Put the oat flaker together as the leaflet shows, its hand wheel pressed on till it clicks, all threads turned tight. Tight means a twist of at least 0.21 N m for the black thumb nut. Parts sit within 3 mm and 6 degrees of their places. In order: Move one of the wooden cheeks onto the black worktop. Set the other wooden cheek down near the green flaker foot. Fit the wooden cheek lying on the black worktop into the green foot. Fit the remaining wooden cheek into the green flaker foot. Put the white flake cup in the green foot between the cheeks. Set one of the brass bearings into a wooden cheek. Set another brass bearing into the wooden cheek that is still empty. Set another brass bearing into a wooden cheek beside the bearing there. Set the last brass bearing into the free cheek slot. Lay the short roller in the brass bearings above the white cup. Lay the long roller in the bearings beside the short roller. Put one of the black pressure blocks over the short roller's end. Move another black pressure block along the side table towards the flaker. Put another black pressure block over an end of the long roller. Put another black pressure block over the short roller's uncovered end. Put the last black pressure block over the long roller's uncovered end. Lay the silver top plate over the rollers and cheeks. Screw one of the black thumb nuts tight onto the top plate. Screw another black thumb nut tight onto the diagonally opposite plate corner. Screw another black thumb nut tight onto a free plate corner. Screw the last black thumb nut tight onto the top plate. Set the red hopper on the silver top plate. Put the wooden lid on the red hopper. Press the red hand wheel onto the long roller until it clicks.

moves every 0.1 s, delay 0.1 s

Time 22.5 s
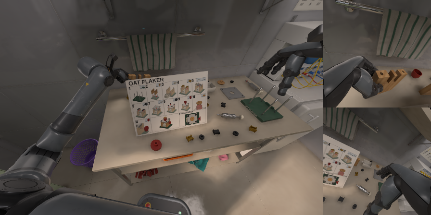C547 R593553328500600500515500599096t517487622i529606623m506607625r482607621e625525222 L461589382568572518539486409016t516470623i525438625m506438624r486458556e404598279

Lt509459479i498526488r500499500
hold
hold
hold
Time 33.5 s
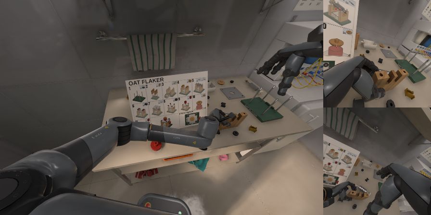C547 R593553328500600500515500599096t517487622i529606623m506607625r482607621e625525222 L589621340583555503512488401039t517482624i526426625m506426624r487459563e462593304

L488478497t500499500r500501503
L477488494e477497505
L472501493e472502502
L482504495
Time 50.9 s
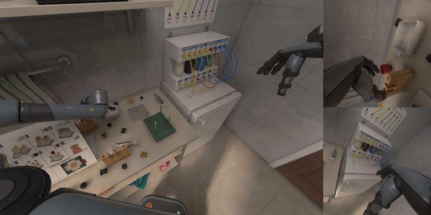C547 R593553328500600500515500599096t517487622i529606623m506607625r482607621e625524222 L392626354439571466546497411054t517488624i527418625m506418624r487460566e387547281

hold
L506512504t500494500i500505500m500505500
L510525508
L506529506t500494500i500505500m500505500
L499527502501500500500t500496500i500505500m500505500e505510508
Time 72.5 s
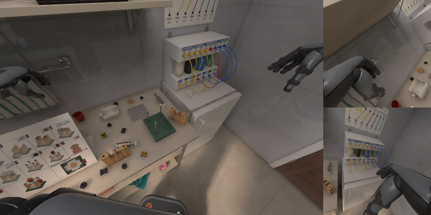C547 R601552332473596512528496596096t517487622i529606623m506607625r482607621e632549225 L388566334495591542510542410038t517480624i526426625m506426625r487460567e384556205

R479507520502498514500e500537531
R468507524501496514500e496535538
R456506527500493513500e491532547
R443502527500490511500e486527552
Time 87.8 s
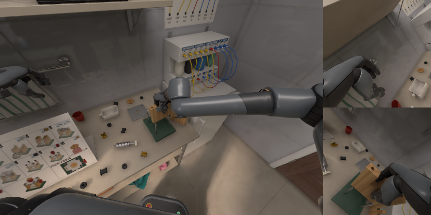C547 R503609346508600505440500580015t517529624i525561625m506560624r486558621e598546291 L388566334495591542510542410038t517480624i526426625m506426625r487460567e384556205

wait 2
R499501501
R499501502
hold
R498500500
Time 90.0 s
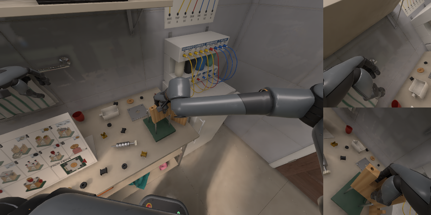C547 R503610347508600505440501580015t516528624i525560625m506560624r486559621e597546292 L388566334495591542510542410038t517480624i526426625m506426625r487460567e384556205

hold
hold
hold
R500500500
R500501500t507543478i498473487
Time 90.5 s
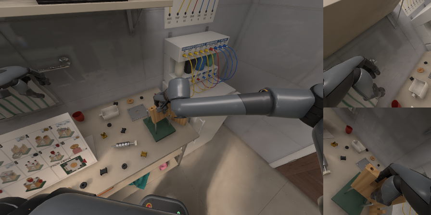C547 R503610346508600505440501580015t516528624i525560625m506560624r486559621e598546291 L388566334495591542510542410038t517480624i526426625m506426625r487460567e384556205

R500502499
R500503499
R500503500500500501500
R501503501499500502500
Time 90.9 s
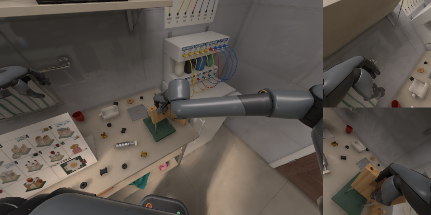C547 R503611346508600505440500580015t517528624i525560625m506560624r486558621e598547291 L388566334495591542510542410038t517480624i526426625m506426625r487460567e384556205

R502502501499500503500
R502501501499500503500
R500500501500500500500
R500501502500500500500
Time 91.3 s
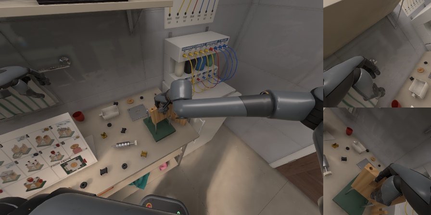C547 R503611346506600504440500580015t517528624i525561625m506560624r486558621e599548291 L388566334495591542510542410038t517480624i526426625m506426625r487460567e384556205

hold
hold
hold
hold
R501502502499499502500
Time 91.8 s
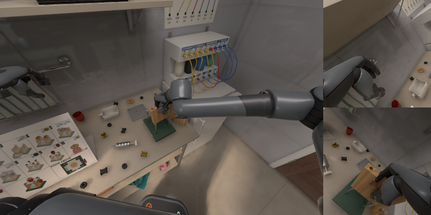C547 R503611346505600504439500580015t517528624i525560625m506560624r486558621e599548291 L388566334495591542510542410038t517480624i526426625m506426625r487460567e384556205

hold
R501502502500499501500
R500502502
hold
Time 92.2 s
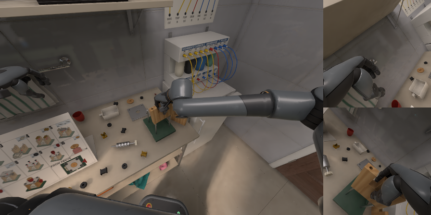C547 R503611347504600504438500578015t517528624i525561625m506560624r486558621e599548291 L388566334495591542510542410038t517480624i526426625m506426625r487460567e384556205

R501502501500502501500
hold
R501502501500502500500
hold
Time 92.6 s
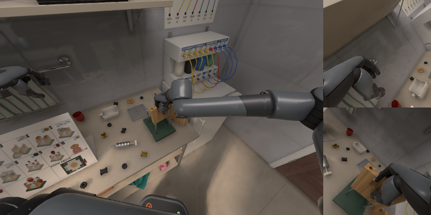C547 R503611347504600504439500579015t517528624i525560625m506560624r486558621e599548291 L388566334495591542510542410038t517480624i526426625m506426625r487460567e384556205

R501502501
hold
R499498501500499501500
hold
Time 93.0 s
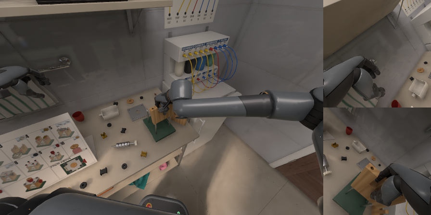C547 R503612346505600503440500580015t517528624i525561625m506560624r486558621e599548291 L388566334495591542510542410038t517480624i526426625m506426625r487460567e384556205

hold
hold
R499498500502500501500
hold
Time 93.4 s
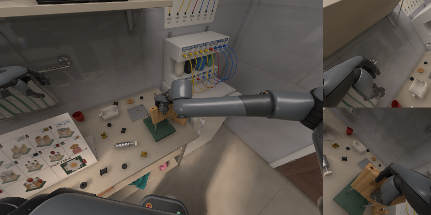C547 R503612346504600503439500580015t517528624i525561625m506560624r486558621e599548291 L388566334495591542510542410038t517480624i526426625m506426625r487460567e384556205

R500498501500500502500
R501499502499501503500
R501500502499501503500
R501501502499500503500
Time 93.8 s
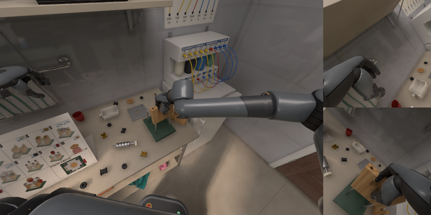C547 R504612347501600502440499580015t517528624i525560625m506560624r486558621e600549290 L388566334495591542510542410038t517480624i526426625m506426625r487460567e384556205

R501502502500500503500
R500504501
R499505501
R499505501
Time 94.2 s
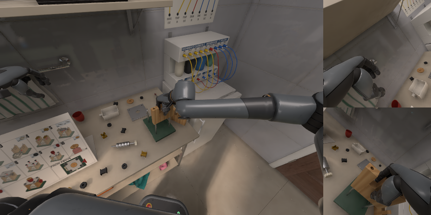C547 R504614347499600501440498580015t517528624i525560625m506560624r486558621e601550290 L388566334495591542510542410038t517480624i526426625m506426625r487460567e384556205

R499504501
R499503501
R499502501
hold
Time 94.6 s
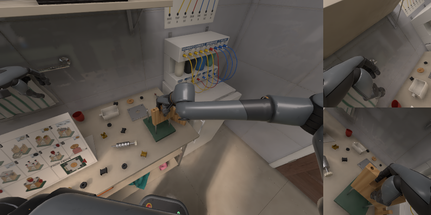C547 R504616347499600501440498580015t517528624i525560625m506560624r486558621e601551289 L388566334495591542510542410038t517480624i526426625m506426625r487460567e384556205

hold
hold
R498503501500500500500
R498507501
R498516502500500500500
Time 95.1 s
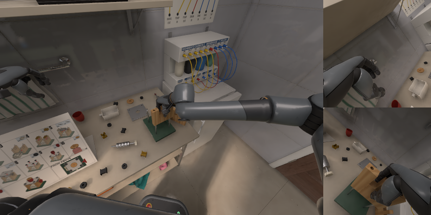C547 R504617347499600501440499580015t517528624i525560625m506560624r486558621e600552290 L388566334495591542510542410038t517480624i526426625m506426625r487460567e384556205

R499523502
R499528502
R498528502e496516501
R498528502e494515502
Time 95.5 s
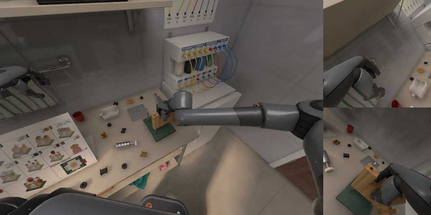C547 R504628347499600500440499580015t517527624i525560625m506559624r487557621e599559290 L388566334495591542510542410038t517480624i526426625m506426625r487460567e384556205

R498527502500500500500
R498526502
R498526501
R498521501
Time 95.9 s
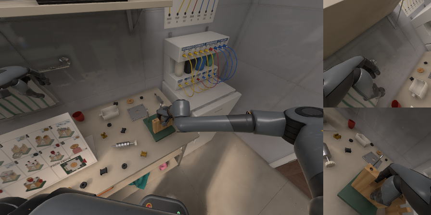C547 R504639347500600500440500580015t517527624i525560625m506559624r487557620e597566290 L388566334495591542510542410038t517480624i526426625m506426625r487460567e384556205

R498515501
R498507501
hold
hold
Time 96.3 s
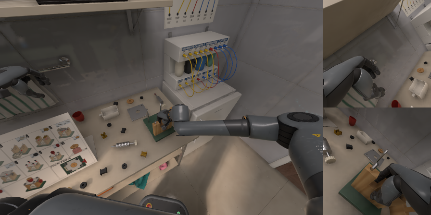C547 R504643347500600500440499580016t517527624i525560625m506559624r487557620e597569290 L388566334495591542510542410038t517480624i526426625m506426625r487460567e384556205

Rt504535487i498480492m500493497r500494497
Rt501513497i500493498m500498499r500498499
R498498502t500499500i500501500m500501500r500501500
R498495501
R499478501t500500499i500502500m500502500r500502500
R499460501t500500499i500503500m500503500r500503500e506473502
R499451500t500498499i501507500m500506500r499508500e506468502
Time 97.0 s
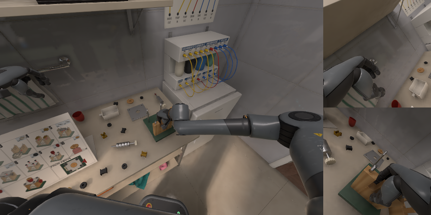C547 R504637347499600500440499580022t517522624i525561625m506560624r486559620e598563290 L388566334495591542510542410038t517480624i526426625m506426625r487460567e384555204

R499454500t500495499i501511499m500511500r499513500e505470501
R500471500t500494500i501510500m500511501r499512500
Rt500498501r499508500
Rt500501500i500503500
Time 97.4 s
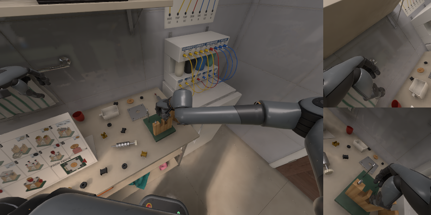C547 R504622347499600501440499580038t517517623i526572625m506572625r485572620e600555290 L388566334495591542510542410038t517480624i526426625m506426625r487460567e384556205

R500500500
R500500500500501500500t500501500i500501500m500502500r500502500
R504500502500504500500t500494500i501507500m500507500r499507500
R508501504500508500500t500491500i501509500m500509500r499509500
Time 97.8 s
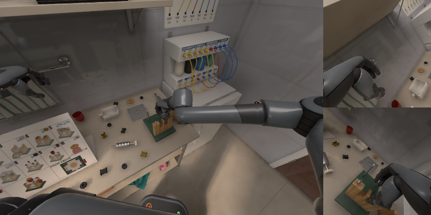C547 R504622347499600500441499581039t517519624i526575625m506575625r485575621e600555290 L388566334495591542510542410038t517480624i526426625m506426625r487460567e384556205

R514502507500513500500
R517502508500516500500t500496500
R519502509500518500500
R519503509500519500500
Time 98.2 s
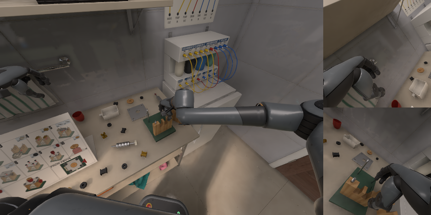C547 R510623350499600500459499591056t517511623i527583625m506583625r484583620e602558288 L388566334495591542510542410038t517480624i526426625m506426625r487460567e384556205

R519503509500518499500e501502499
R518502510500518499500e500500500
R518502510500518499500
R518503509500518499500
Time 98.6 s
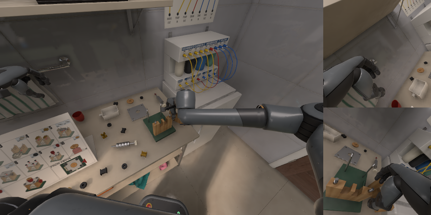C547 R518624355500600500485500599056t517510624i527583625m506583625r484583620e602559288 L388566334495591542510542410038t517480624i526426625m506426625r487460567e384556205

R519503509500518500500
R519503509500518500500
R519502509500518499500
R518502510500518499500
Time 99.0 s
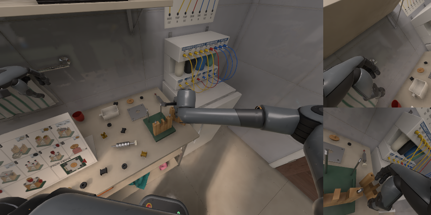C547 R526625359500600500513500599056t517510624i527583625m506583625r484583620e601561288 L388566334495591542510542410038t517480624i526426625m506426625r487460567e384556205

R518502510500518499500e495502503
R518502509500518499500e495501503
R514502507500514500500e496499503
R511502505500510500500e497501502
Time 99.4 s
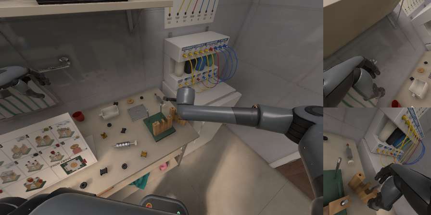C547 R534627363501600499538500592056t517510624i527583625m506583625r484583620e599562289 L388567334495591542510542410038t517480624i526426625m506426625r487460567e384556204

R506500503501506499500
hold
R500500500500500500500
hold
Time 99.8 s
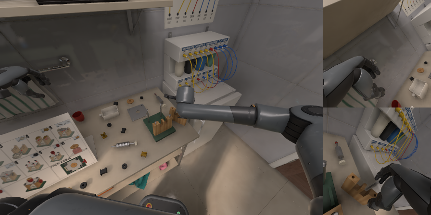C547 R536627364501600500545499589056t517510624i527583625m506583625r484583620e599562290 L388566334495591542510542410038t517480624i526426625m506426625r487460567e384556205

hold
R495504503t500504500i500497500m500497500r500497501
R490509507t500506500i500495500m500495500r500495501
R487516509501500501500t500506500m500495500
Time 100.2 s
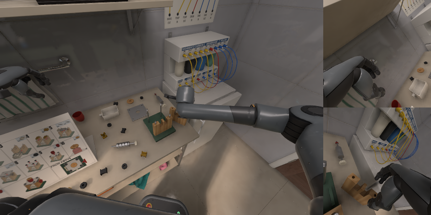C547 R534628365501600500545500589053t517512624i527582625m506581625r484581621e596564291 L388566334495591542510542410038t517480624i526426625m506426625r487460567e384556205

R489522508t500505500i500495500m500494500r500495500
R494526504t500504500i500495500m500494500r500495500
R498526501t500503500i500495500m500494500r501494500e493511501
R500525500t500504500i500495500m500494500r501494500e495509500
